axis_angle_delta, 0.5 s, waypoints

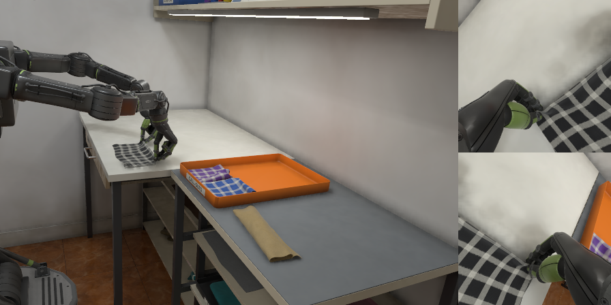R 569 -64 828, -39 -1 -92, 92 4 -39, 0, tips 16 41 124, 25 52 126, 5 50 126, -10 42 57, -22 42 51. L 568 169 824, -41 0 -91, -91 8 41, 0, tips 15 -41 125, 24 -53 126, 4 -51 125, -10 -43 56, -22 -41 51. Base. Camera 190 -1460 1318, 42 86 -30, 91 -41 7

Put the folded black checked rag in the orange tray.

right position: 0.1 0.0 0.1; gripper: 3.5; thumb: -0.1 -1.9 0.0; index: -0.1 1.9 -0.1; middle: 0.1 2.3 -0.1; ring: 0.0 -0.2 0.9; little: 0.1 -0.3 0.8
left position: 0.0 0.0 0.1; gripper: 3.5; thumb: 0.0 1.8 -0.1; index: 0.0 -1.9 0.0; middle: 0.3 -2.1 0.0; ring: 0.0 0.3 0.9; little: 0.1 0.2 0.7
base: 0.0 0.0 0.0
